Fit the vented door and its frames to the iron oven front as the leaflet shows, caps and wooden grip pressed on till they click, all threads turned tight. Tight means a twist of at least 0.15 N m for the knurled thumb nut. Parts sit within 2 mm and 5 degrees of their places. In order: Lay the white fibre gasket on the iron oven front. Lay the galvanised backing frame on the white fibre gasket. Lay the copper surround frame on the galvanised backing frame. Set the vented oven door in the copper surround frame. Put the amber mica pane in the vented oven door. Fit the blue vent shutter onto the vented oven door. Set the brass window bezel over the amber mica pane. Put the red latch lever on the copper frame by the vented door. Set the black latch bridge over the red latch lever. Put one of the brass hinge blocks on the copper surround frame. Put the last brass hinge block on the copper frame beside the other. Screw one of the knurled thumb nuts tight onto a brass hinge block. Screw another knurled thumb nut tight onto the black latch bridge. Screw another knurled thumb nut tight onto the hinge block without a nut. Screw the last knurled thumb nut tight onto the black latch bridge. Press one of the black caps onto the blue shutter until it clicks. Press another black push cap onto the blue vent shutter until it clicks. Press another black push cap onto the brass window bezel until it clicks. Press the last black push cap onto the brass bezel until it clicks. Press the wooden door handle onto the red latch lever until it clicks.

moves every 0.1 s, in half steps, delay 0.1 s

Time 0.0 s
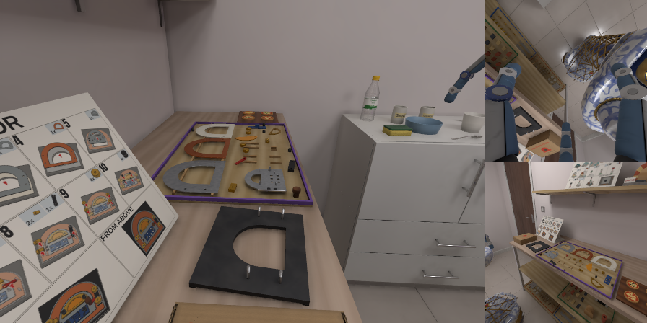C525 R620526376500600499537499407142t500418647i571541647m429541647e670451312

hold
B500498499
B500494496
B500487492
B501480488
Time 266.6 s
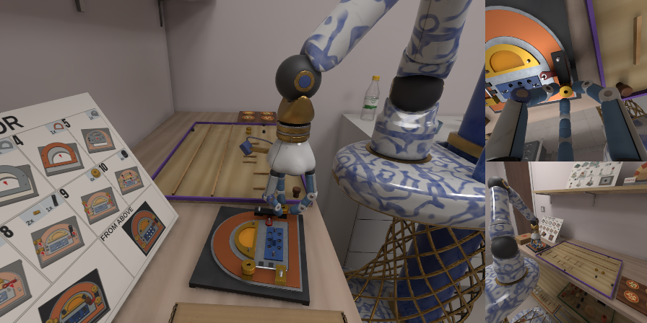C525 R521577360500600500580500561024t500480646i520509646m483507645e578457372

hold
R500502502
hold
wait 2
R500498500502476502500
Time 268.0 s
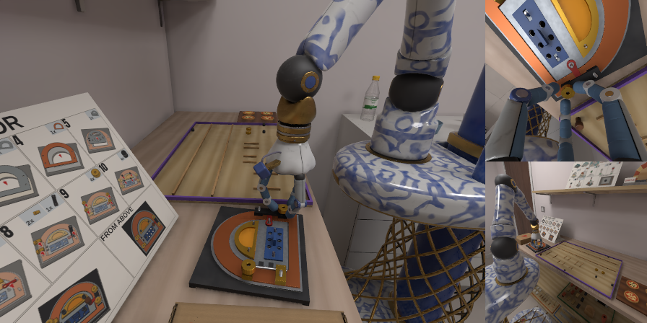C525 R521578360500600500449500586026t500479646i519510646m482509646e572454382

R498498500500378500500
R500500502500376500500m499501500
R500500502502376500500
R500500500502376500500
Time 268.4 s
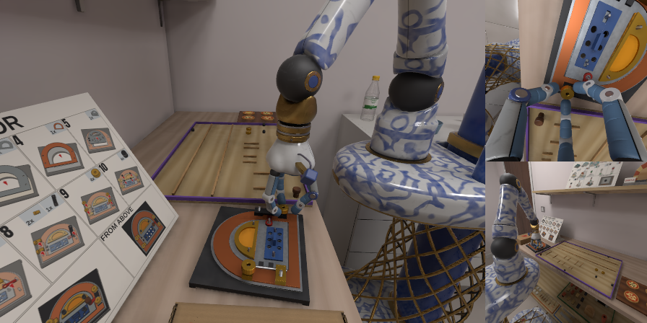C525 R521578360500600500401500515026t500479646i519510646m482510646e569453387

R498498500502376500500
R498500500502376500500
R500500500502374500500
R500500500502376500500
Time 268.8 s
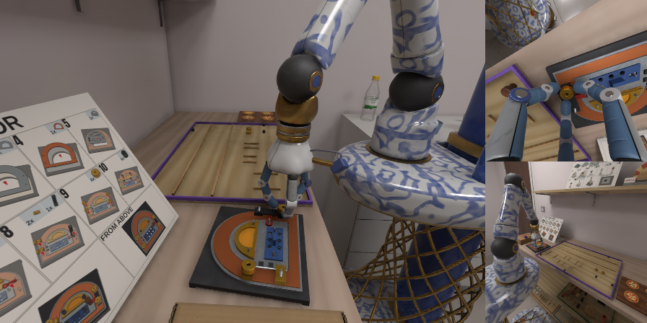C525 R521578360500600500426500432027t500479646i519510646m481510646e566453393

R500500502502376500500
R500500502504376499500
R500500500504376499500
R498500500504376499500
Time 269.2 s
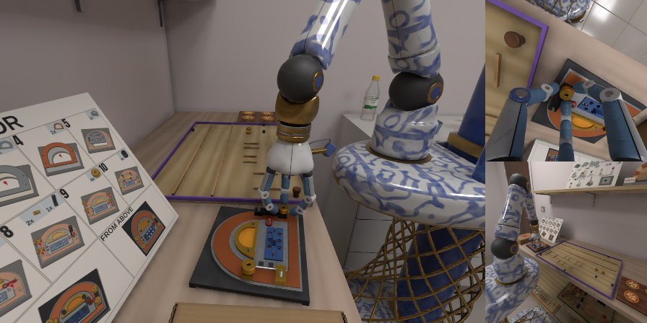C525 R521578360500600500506500400027t500479646i519510646m481510646e562454398

R498500500502376500500
R500500500502374498500
R500500500504376497500
R498500500504378499500
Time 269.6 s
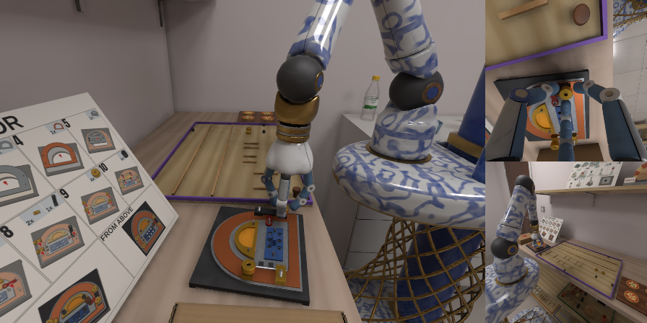C525 R521578360500600500582500443027t500479646i519510646m481510646e558455404

R500500500502376500500
R500500502502376500500
R500500502504380499500t500502500i498500500m502499500
R500500500504402499500t500508500i493497500m507497500
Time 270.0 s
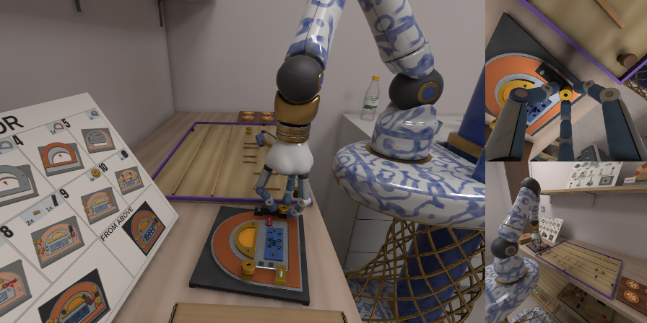C525 R521578360500600500596500527026t500479646i519510646m481510646e553458410

R500500500502428500500t500504500i497499500m503499500
R500500500500460498500t500504499i494497498m505497498
Rt500506496i491495495m509495495
Rt500510495i488493493m513493493
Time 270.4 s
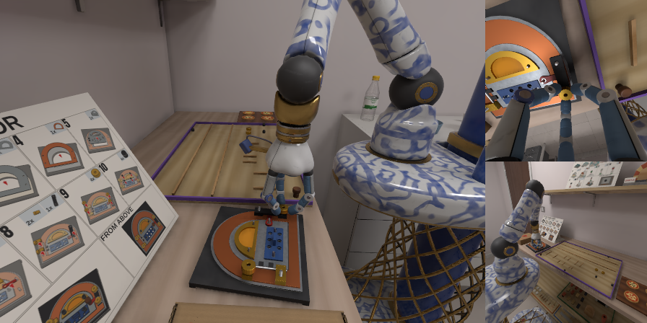C525 R521578360500600500581500558017t500483646i513508645m484508646e551460413

Rt500508496i492495495m511495494
Rt500505497i495497497m508496496
hold
Rt500505498
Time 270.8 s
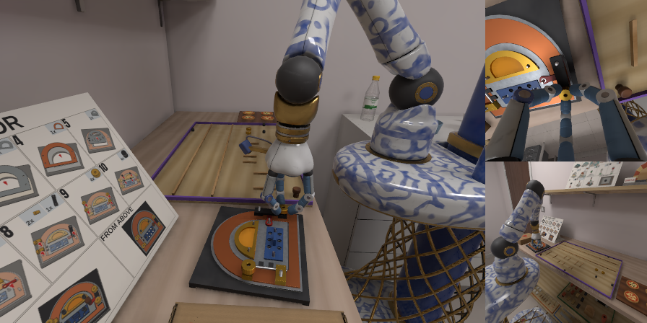C525 R521578360500600500582500558016t500483646i513507645m485508646e551460413

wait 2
R502498500500524502500
R502498500498554502500
R502498500498586500500
R500498500496610501500t500506497i492499497m507495496
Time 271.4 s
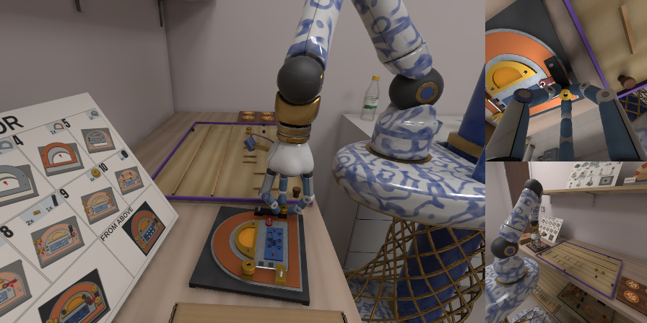C525 R521578360500600500596500526016t500483646i514506645m486509645e553458410

R500498500496622501500t500508496i491498496m508494495
R502496500498624500500t500508496i489497495m510492494
R500496500498624500500t500508496
R500498498498624502500
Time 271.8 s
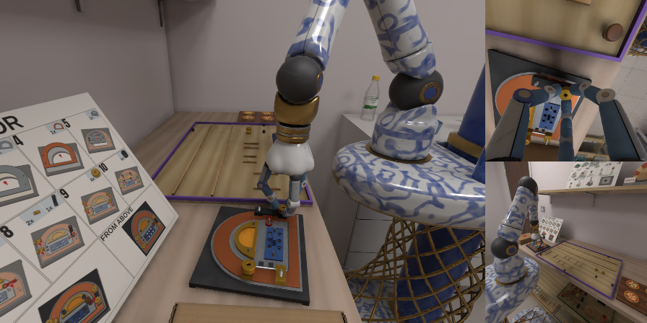C525 R521578360501600500582500442016t500484645i514507645m486509645e558456404

R500496498496624503500i489497495
R500496500496626501500
R500496500496624501500
R500496500498624500500
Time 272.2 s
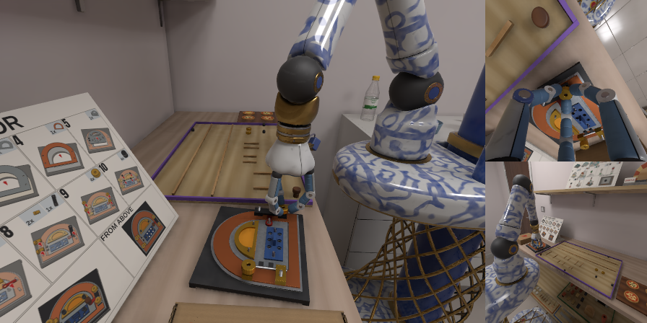C525 R521578360500600500506500400016t500484645i513507645m486509645e562454399

R502496500498624500500
R502496500498624500500
R502496500498624500500
R502496500498624500500e520496469
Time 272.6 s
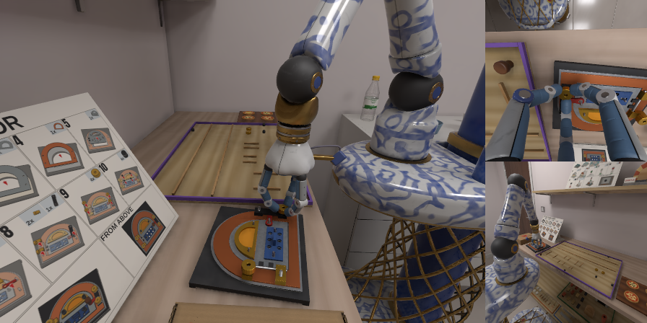C525 R521578360500600500427500432016t500484645i513507645m485509646e565453393

R502496502498626500500m511491493
R502496502498626500500
R502498502498624500500
R504498501498624500500
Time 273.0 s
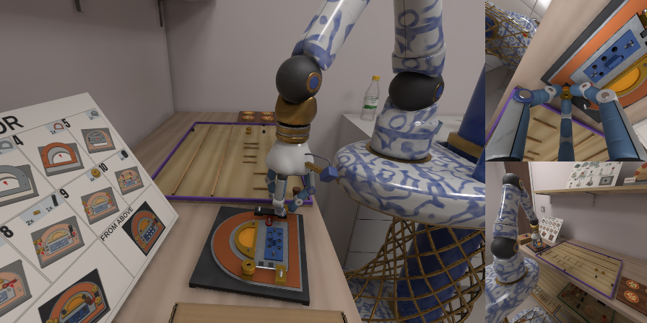C525 R520578360500600500401500515016t500485645i513508645m485509646e568453387

R504496501498624500500
R504498501498624500500
R506498501500624498500t500506497i488496494m511490493
R506498501500624498500
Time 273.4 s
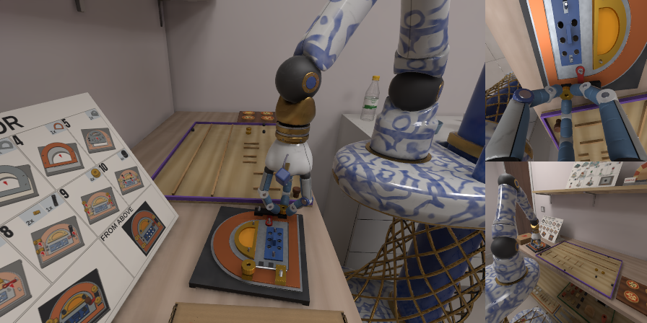C525 R520578360500600500450500586016t500485645i514508645m486509646e572454382

R506498501500624498500i487496494
R508498501500626500500
R508498501500626500500
R508498501500620498500t500505498i489497495m507493496e524510466
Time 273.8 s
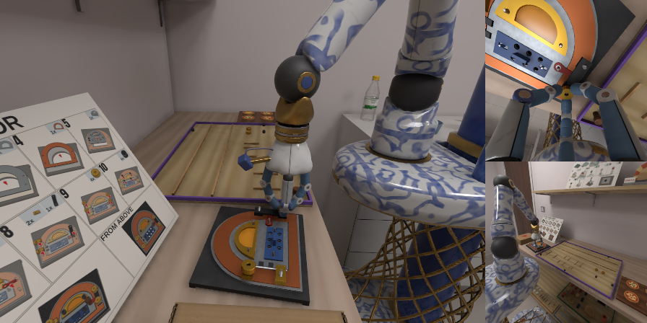C525 R520578360500600500536500593016t500484645i515507646m487508645e575455376

R508500499500598498500t500502500i496500499m502498499e520510469
R508500499500574498500t500501499i500501500m499501500e517508477
R508500499500540500500t500500499i500502500m498502500
Rt500499499i499502499m497502500
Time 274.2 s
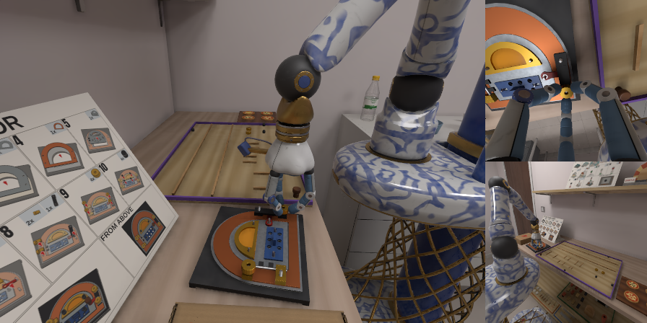C525 R520577360500600500579501561020t500482646i517508647m486509645e579457371

hold
Rt500501499
R502500502500500498500
Rt500502499
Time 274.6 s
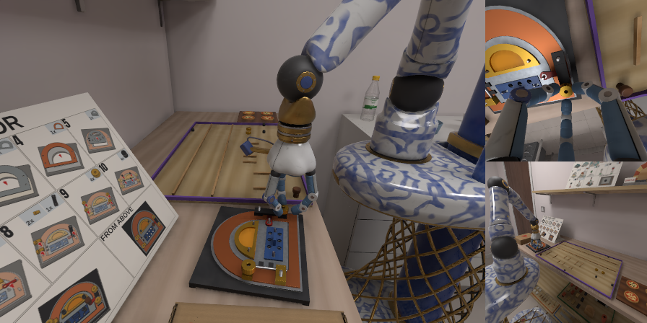C525 R521578360500600500580500560022t500480645i517509646m484510645e579457371

R500500500500488500500
R500500500502464500500t500503499
R500500500500434500500t500503499
R500498502500406500500t500503499
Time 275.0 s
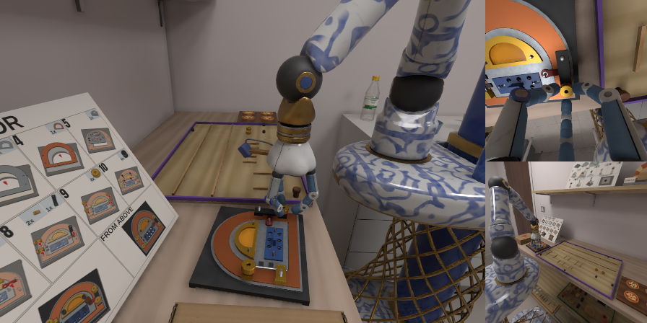C525 R521578360500600500563500578022t500481645i517511646m484510645e577456373

R500498502500390502500t500503499
R498498500500382502500i499497499
R498500500500382500500
R500498500502382500500i498497499
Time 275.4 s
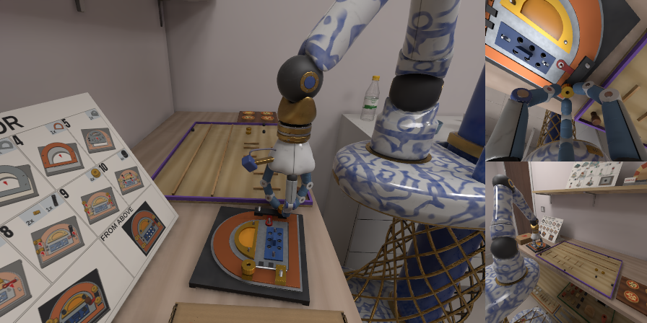C525 R521578360500600500486500599022t500483645i518511646m484510645e574455379

R500498500502382500500
R500498500500382500500t500499500i497497499
R498500500500382500500
R500500500502382500500
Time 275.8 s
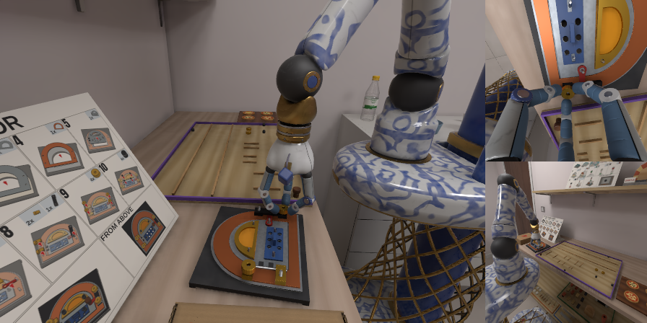C525 R521578360500600500416500555020t500483644i517509646m484510645e571453385

R500500500502384500500i498498499
R500500500502384500500
R500500502502384500500m501500500
R500498500502382500500
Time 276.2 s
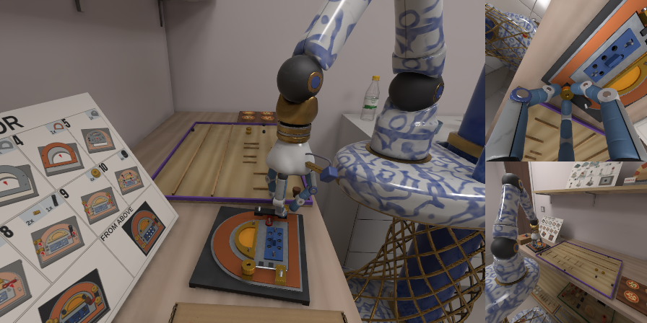C525 R521578360500600500403500475020t500483644i516507645m483510646e568453390

R498498500502382500500i500501500
R498500500502384500500
R500500500502382500500i501501500
R500500502502382500500
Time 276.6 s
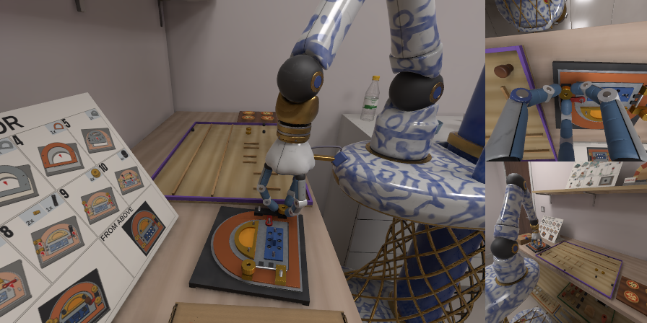C525 R521578360500600500455500411020t500482645i516508645m483510646e564453395

R500500502504382499500
R500500500504382499500
R498500500504384499500
R498500500502382500500
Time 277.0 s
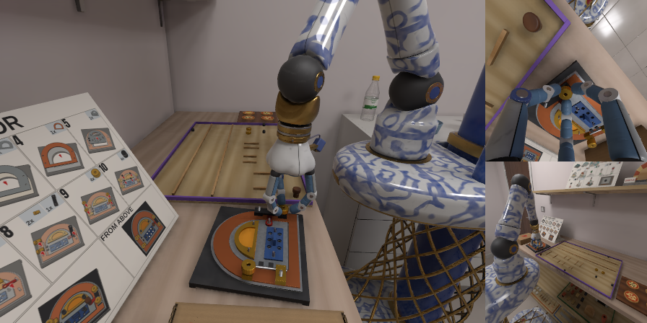C525 R521578360500600500537501407021t500482645i517508645m484510646e561454400

R500500500502394498500t500496502i497500501m503498501
R500500500502418498500i493497501m507495501
R500500500502448500500t500504499i492496497m508495497
R500500500500476500500t500515494i484491490m517490489
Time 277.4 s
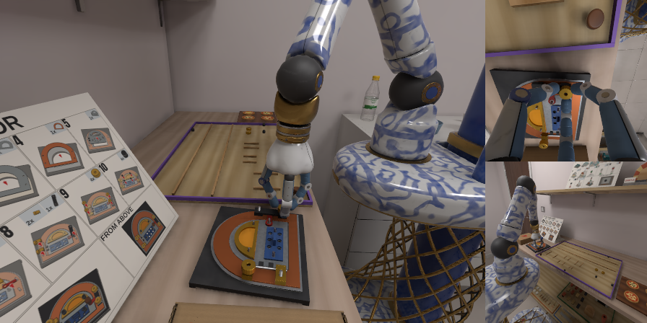C525 R521577360500600500584500445019t500480646i514508647m486508647e558455404

Rt500521489i477487482m523487481
R498500502500500500500m523488483
Rt500517491i478487484
R500498500500514500500i479487485
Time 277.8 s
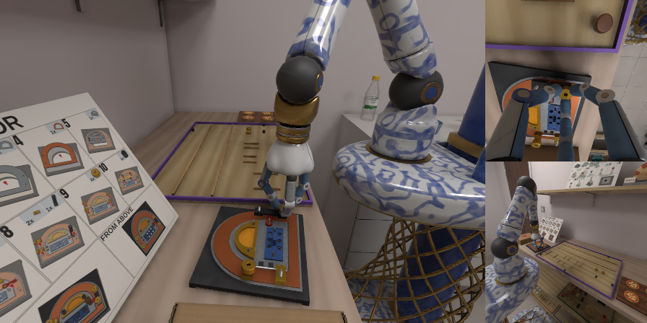C525 R521578360500600500585500448015t500484645i512508645m486507645e557456404

R500498500498536500500
R502496500498564500500i479488485
R502496500498592500500
R500496500498610500500t500514493i479492488m519487487
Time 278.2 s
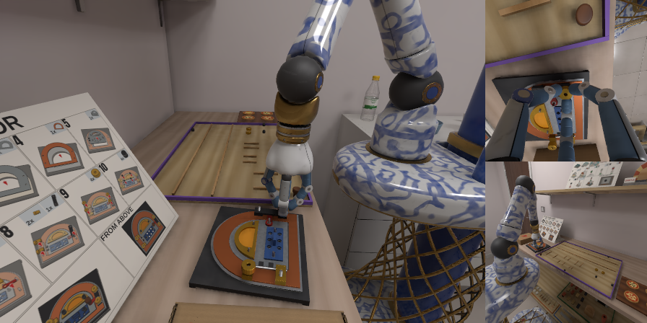C525 R521578360500600500556500417014t500484645i514505645m487509645e559455402

R502496500498616500500t500516491i477492485m521486484
R502496500498616500500
R502496500498616500500
R502496500498616500500
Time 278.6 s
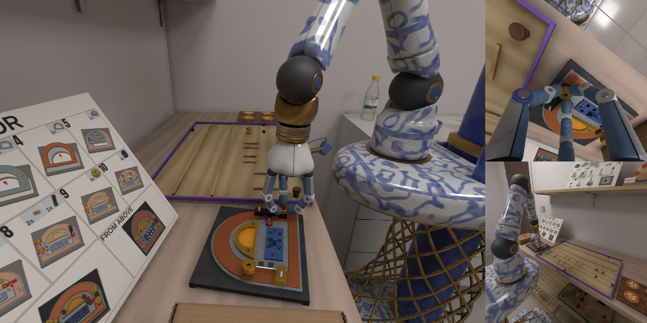C525 R521578360500600500476500403014t500485644i513507645m486509645e563454396

R502496500498618500500
R502496500498618500500
R502496500498616500500
R502496502498608500500t500515492i477492485m523484483
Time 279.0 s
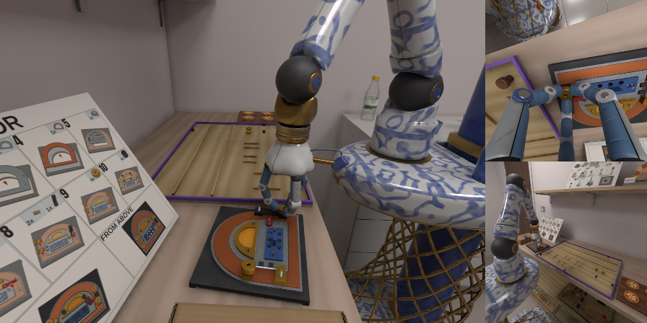C525 R520578360501600500412501453014t500485644i513507645m487509645e566453392

R504496501498594500500
R504496501498576500500
R504496501500558500500
R504496501500548500500
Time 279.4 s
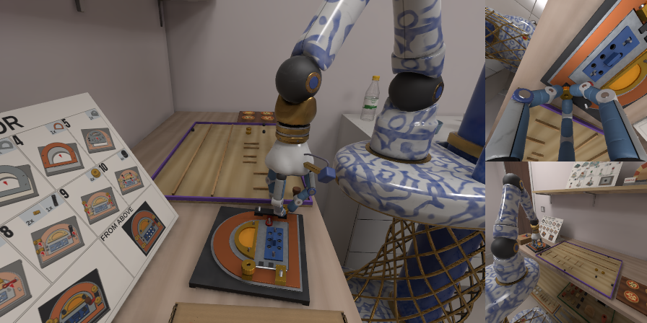C525 R520578360500600500400500508014t500486644i513507645m487510645e568453388

R504496501500542500500t500513493i475492485m522483483
R504496501500542500500
R504496501500544500500
R504496501500544500500i474493484m522482483e512498486
